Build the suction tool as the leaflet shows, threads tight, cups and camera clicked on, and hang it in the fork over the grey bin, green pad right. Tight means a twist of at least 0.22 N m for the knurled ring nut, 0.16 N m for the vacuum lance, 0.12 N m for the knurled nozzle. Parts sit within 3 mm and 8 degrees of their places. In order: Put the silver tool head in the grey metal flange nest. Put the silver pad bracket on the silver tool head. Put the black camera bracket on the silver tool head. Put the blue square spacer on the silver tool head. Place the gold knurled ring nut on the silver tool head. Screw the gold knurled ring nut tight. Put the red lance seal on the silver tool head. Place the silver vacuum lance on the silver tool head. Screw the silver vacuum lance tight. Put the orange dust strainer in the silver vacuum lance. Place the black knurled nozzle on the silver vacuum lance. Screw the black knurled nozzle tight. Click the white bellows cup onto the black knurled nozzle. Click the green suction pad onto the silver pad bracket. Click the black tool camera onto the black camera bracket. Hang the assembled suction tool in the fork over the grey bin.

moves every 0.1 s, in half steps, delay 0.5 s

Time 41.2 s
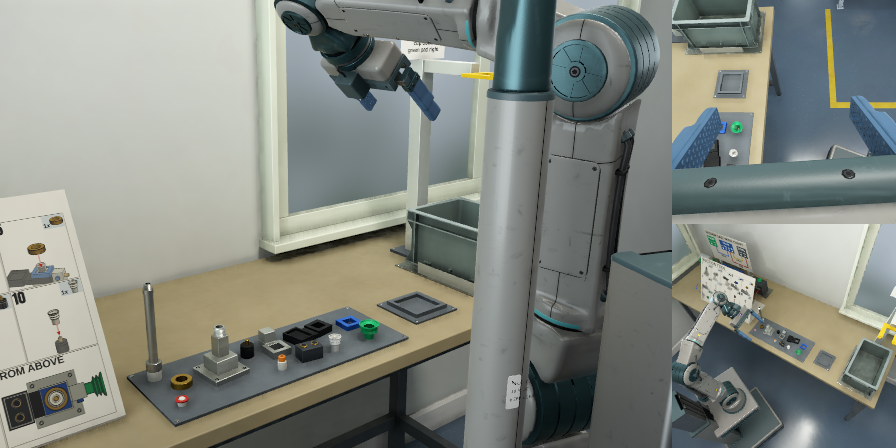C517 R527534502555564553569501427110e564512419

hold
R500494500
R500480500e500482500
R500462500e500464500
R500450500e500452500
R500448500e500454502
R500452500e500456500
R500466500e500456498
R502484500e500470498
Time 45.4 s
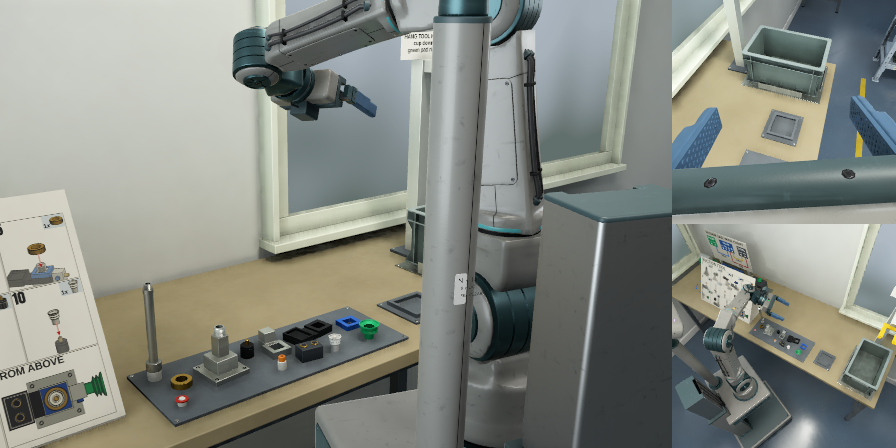C517 R502548553549540577587484453110e546498466

R402648402467424510500e511538591
R419622384466430512500e518538580
R437592380468438515500e520536569
R455568390472450514500e519532556
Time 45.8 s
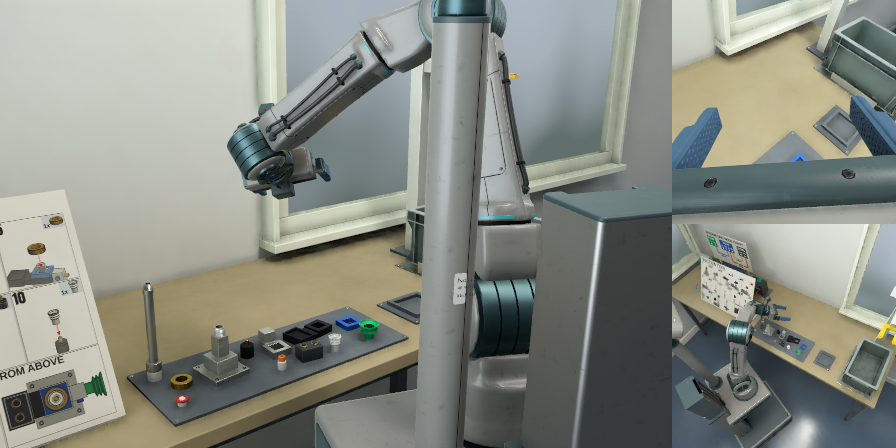C517 R479583556508545589597475504110e543504489

R469544408477462511500e516526543
R481526434484474506500e513518530
R492512465491486504500e511508515
hold
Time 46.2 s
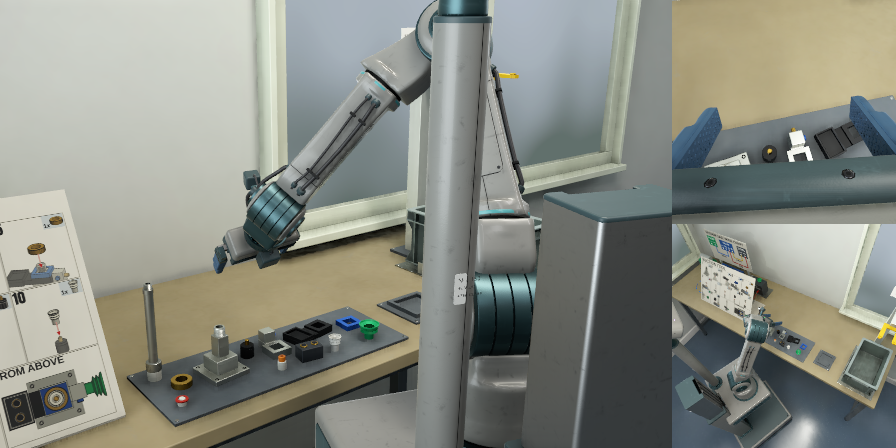C517 R463609535464561570584488553110e545511506

hold
hold
R495506505500500500460
R489516510500498500460
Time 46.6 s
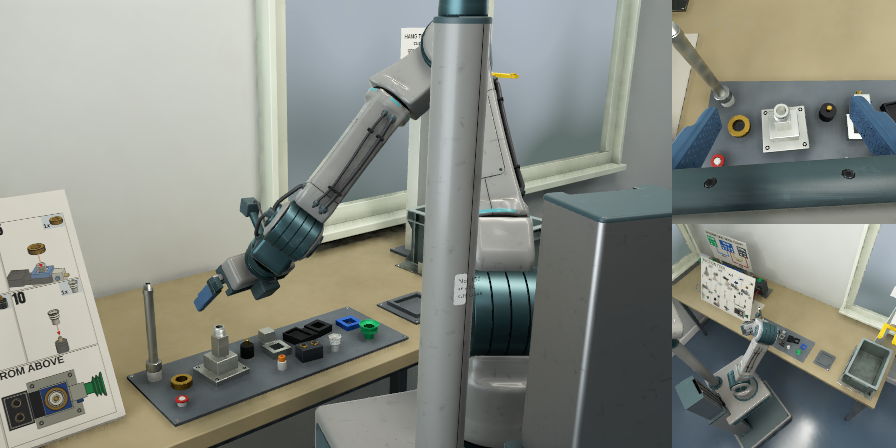C517 R458615521449567554572499569110e547515512

R481534520500498500460
R477548527500500500466
R475558527500500500500
R478558521
R488552514
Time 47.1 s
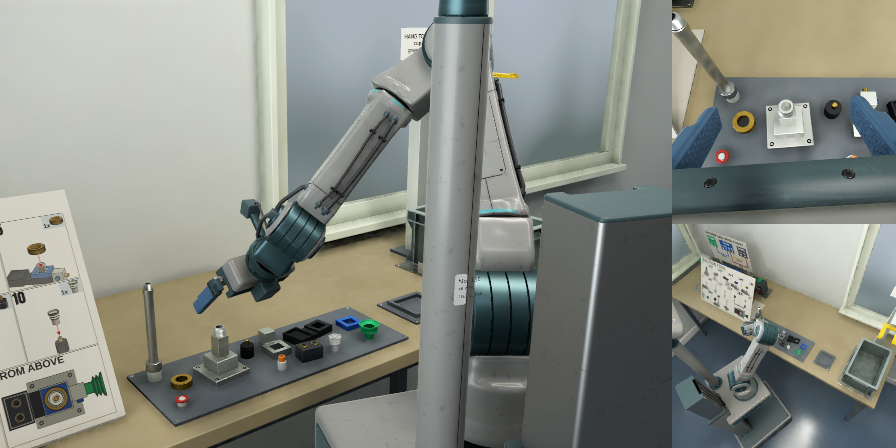C517 R458616521448567554572500569093e546517514

R497548505e476550539
R500546500
R500544500
R500538500
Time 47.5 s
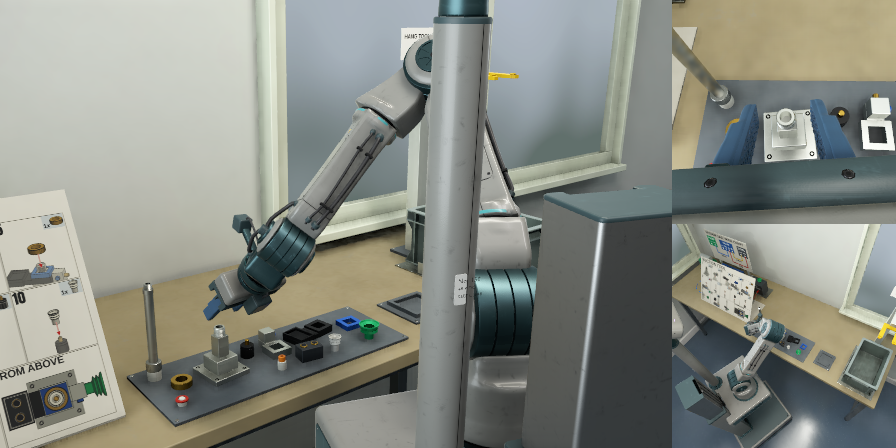C517 R453626526448567553571500570044e539527524

R500528500
R502516500
hold
hold
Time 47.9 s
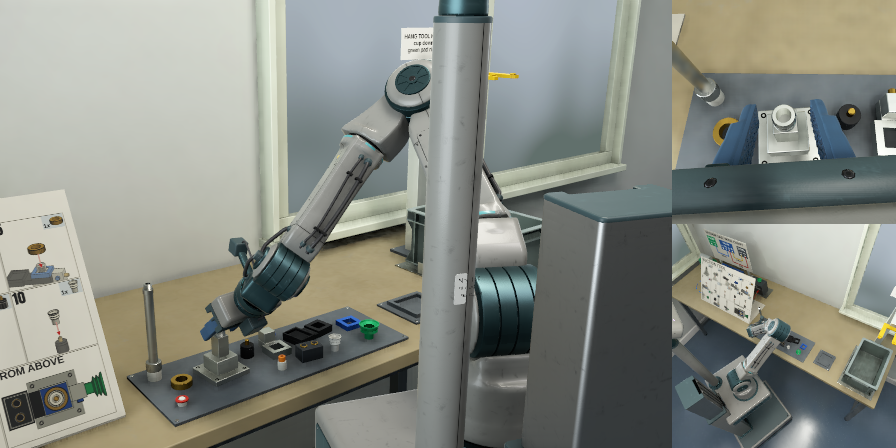C517 R452636527448567553571500570044e535536531

hold
R500500500500500500460
R500500500500500500460
R500500500500500500464
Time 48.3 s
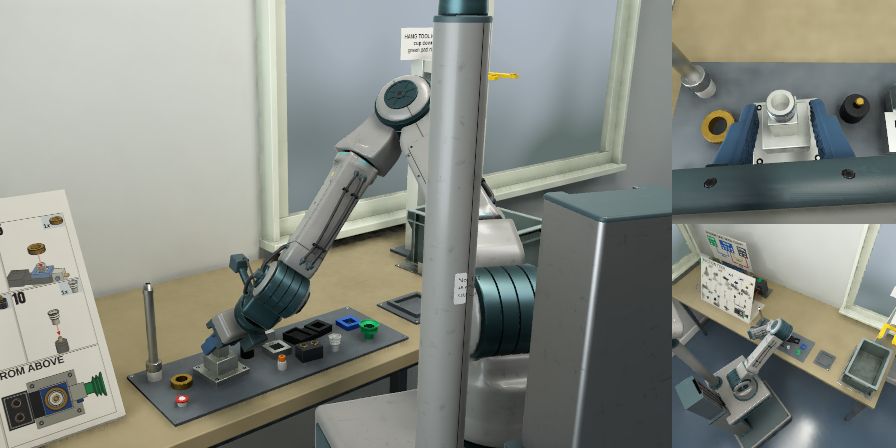C517 R452641527448567553571500570044e533540533

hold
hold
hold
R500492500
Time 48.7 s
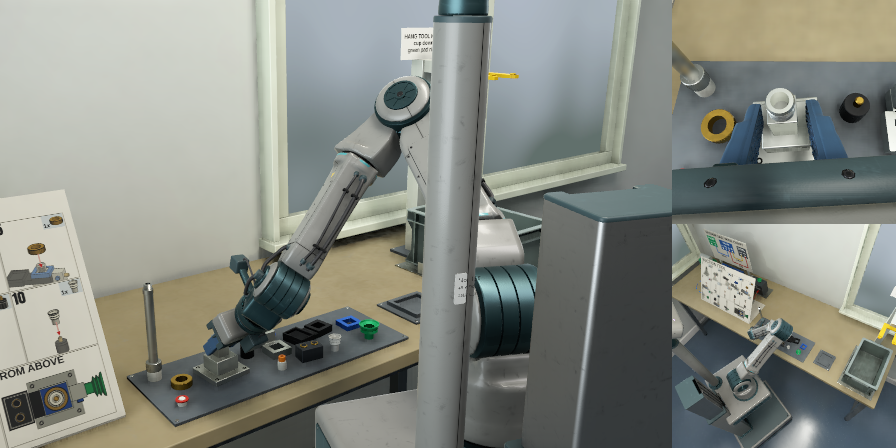C517 R452641527448566553571500570022e533540533

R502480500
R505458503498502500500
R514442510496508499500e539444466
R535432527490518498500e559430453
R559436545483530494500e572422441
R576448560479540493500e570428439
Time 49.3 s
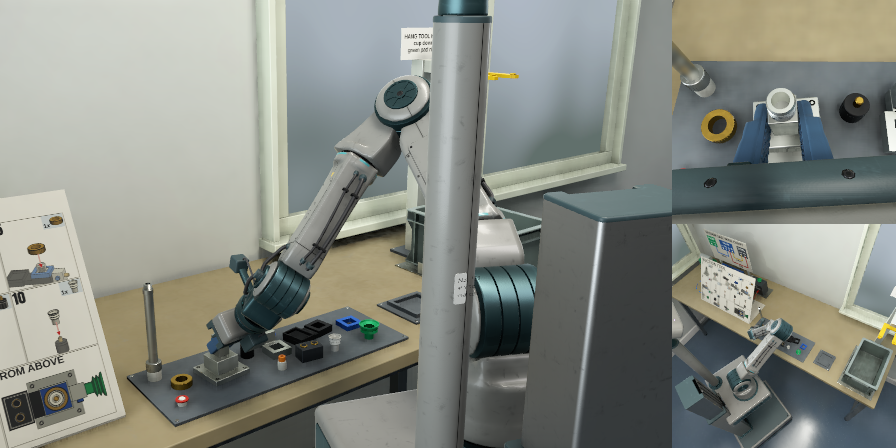C517 R452639527448567553571500570022e533538532

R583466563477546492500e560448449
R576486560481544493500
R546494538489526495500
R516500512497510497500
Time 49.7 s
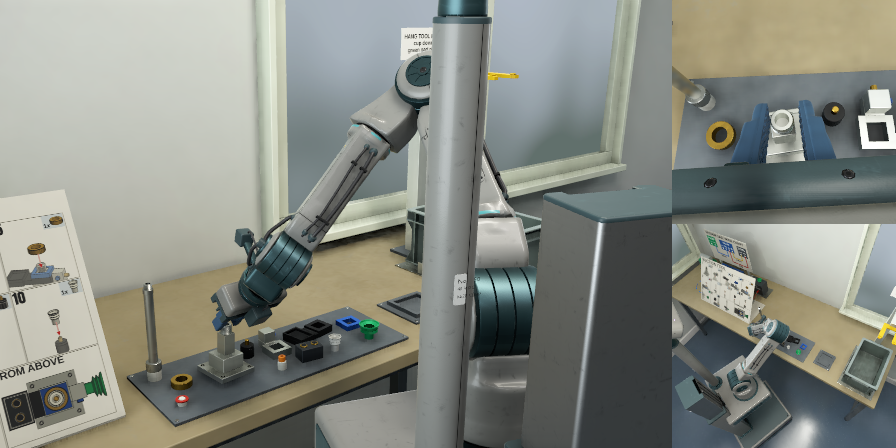C517 R458627532456571554579503561018e544525523

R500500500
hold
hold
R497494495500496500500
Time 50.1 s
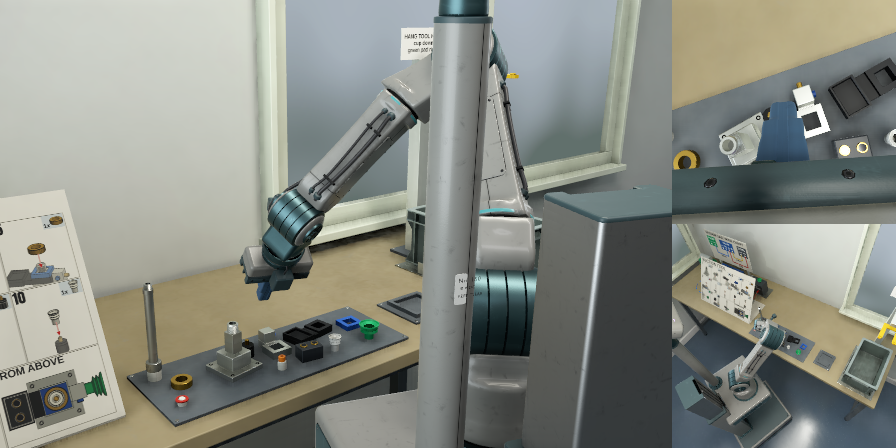C517 R472623542473579555592505538000e552518516

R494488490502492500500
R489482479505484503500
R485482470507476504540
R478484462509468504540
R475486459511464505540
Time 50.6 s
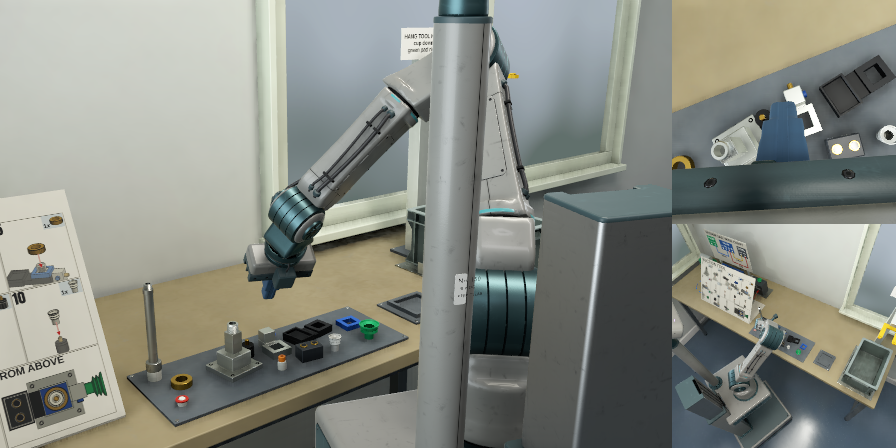C517 R473623543474580555593505537000e553517515

R473494458513464505511
R473500458515466506500
R472510464515470506500
R474518471513474505500
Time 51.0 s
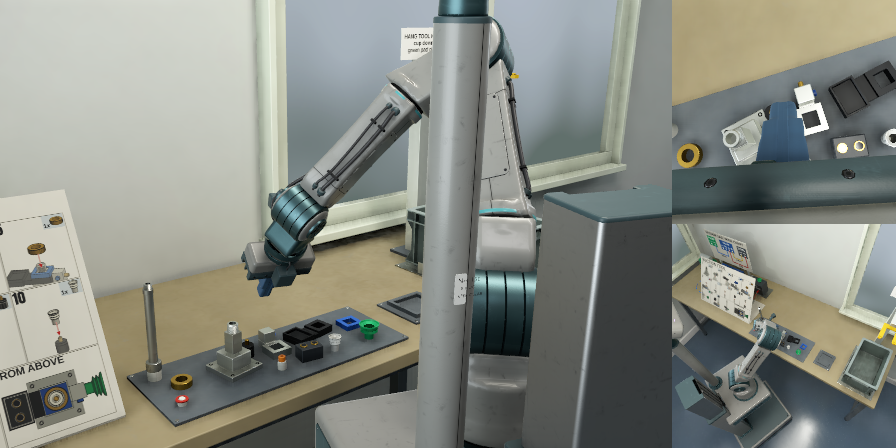C517 R470620538466577554587505549018e555515512

R481524485509484504500
R489524495505492503500
R494514499
hold
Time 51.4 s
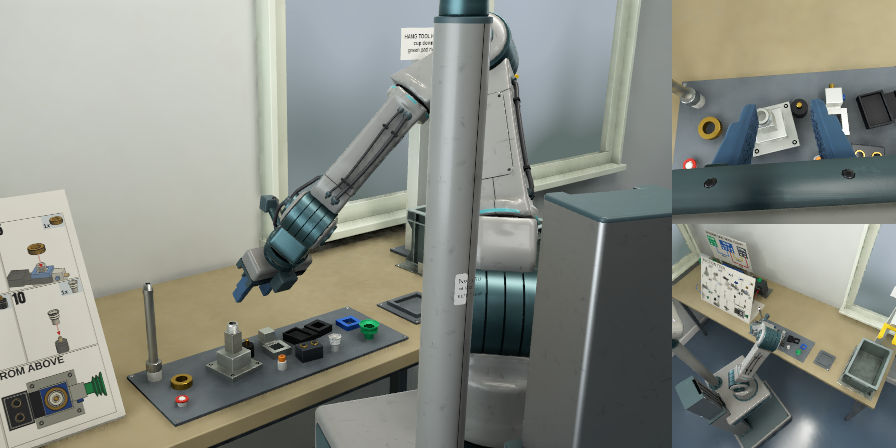C517 R465619530451571550573502568044e555516514

hold
R502500500
hold
hold
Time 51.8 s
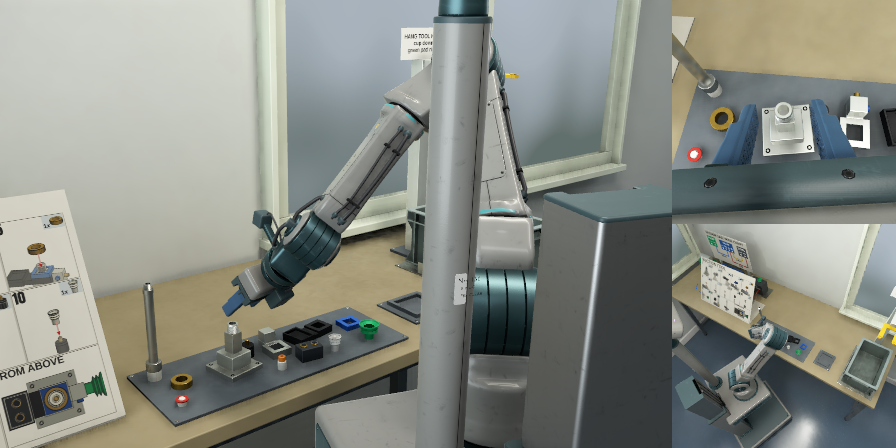C517 R461623527444567549566500576044e552522521

R495506505
R487512511
R479526518e482532531
R479536518500498498500e478542540
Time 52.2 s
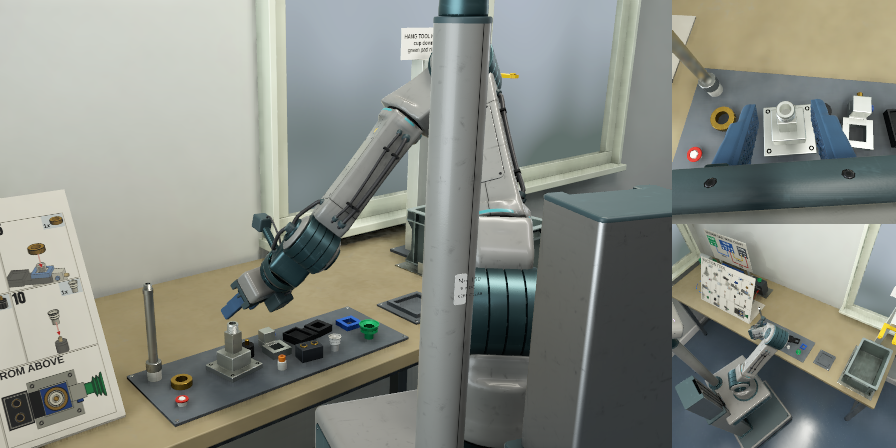C517 R461623527444566549566500575044e552522521

R487544511
R495546505
R500546500
R500544500
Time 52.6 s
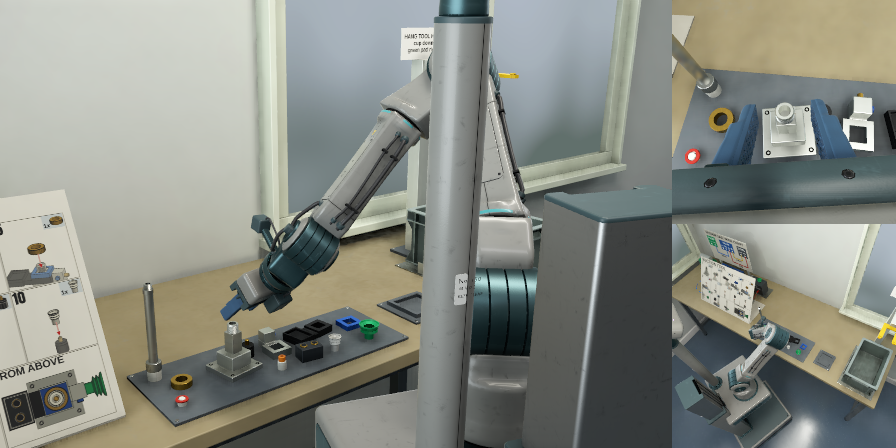C517 R459625528444566549566500575044e550525524

R500538500
R500530498
hold
hold
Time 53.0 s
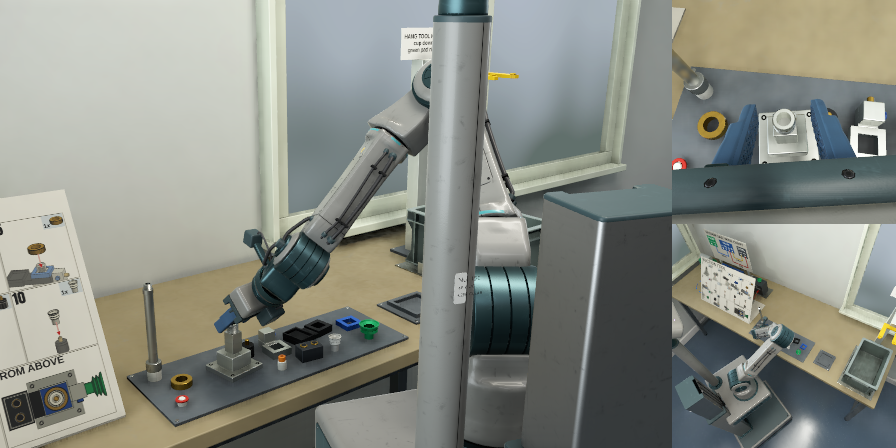C517 R457634530444567549565499576044e546535532

R500500500
R500500500500500500460
R500500500500500500460
R500500500500500500460
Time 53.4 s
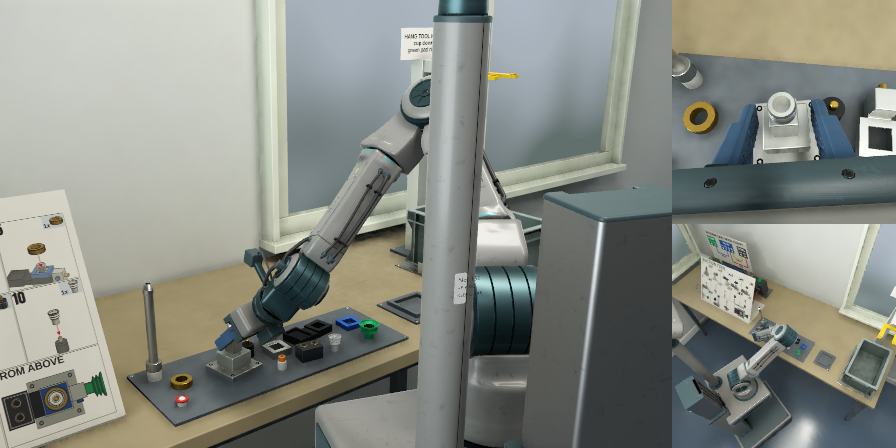C517 R457641530444567549565499576044e543540536

hold
hold
hold
R500490500
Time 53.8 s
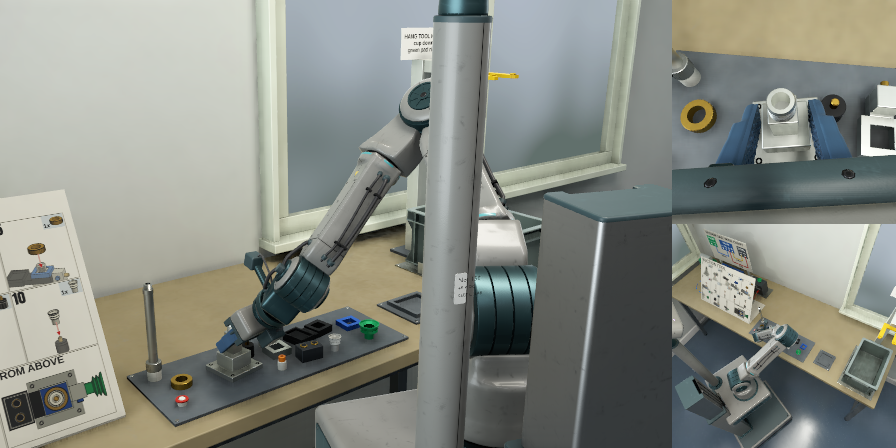C517 R457641530444567549565499576022e543540536

R500480500
R499466498
R500458498500502500500e518464476
R509444506496506499500e530448462
R522440518492512498500e539434448
R546442538484526496500e547424433
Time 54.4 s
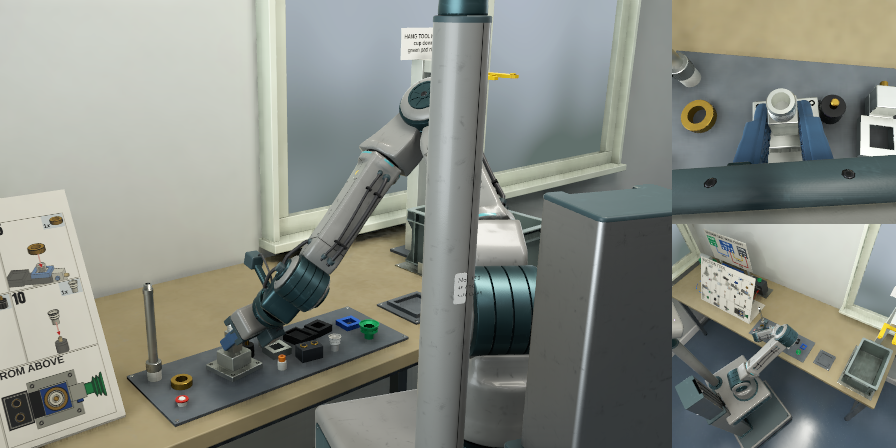C517 R457639530444567549565499576022e544539535

R569456554477542492500e547428427
R583470565476552490500e537438431
R587484566478554490500e525458446
R588494569480556489500e519476465
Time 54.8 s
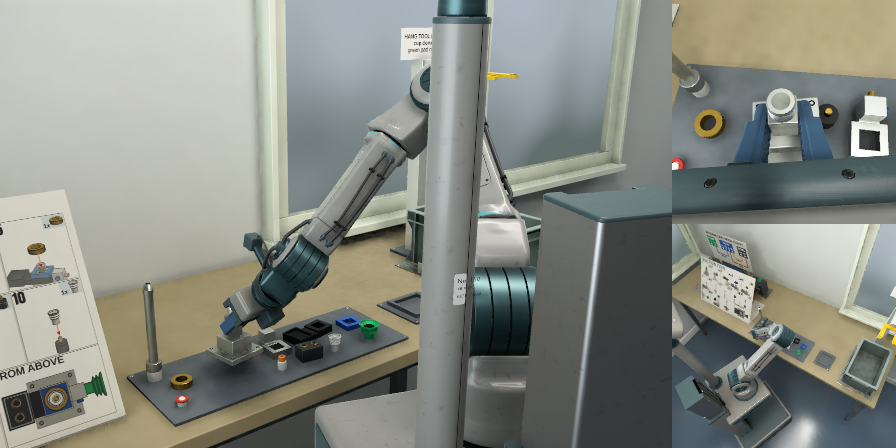C517 R459630532447569549568500573022e549529527

R590500571484558490500
R592504570488560489500
R592508570492560490500
R592512570497560489500e502514519
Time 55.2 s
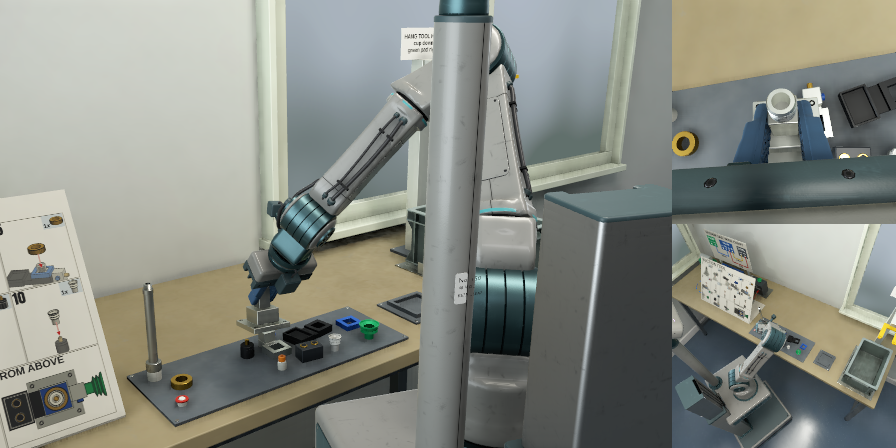C517 R474623543467580551588505548022e557517515

R594514570501562488500e499522529
R594516570505560487500e496524532
R594516570509560488500e492526531
R594516570515558489500e490530535
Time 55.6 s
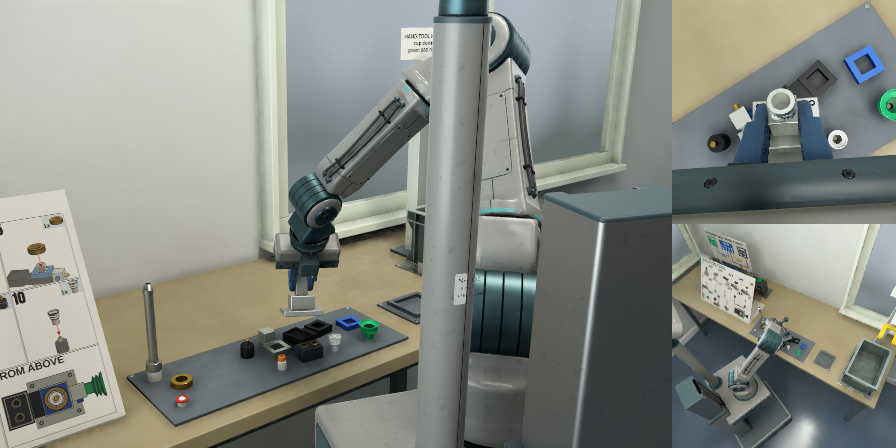C517 R492624557494586551600502509022e559515513

R594518570519558488500e489536538
R596520573522556487500e488540542
R596522573524552487500e490546543
R585520566523544489500e493544539
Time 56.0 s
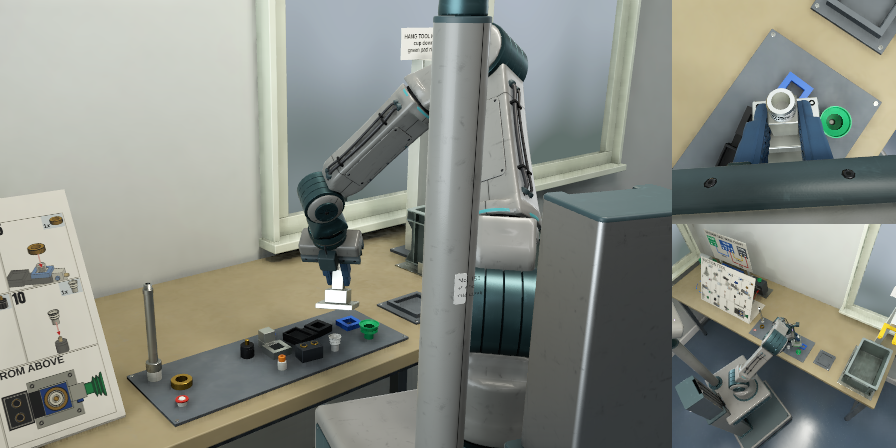C517 R510627571522584550595494468022e559520519

R571518554521534491500
R549514537516520494500
R531510524510510494500
R514504510
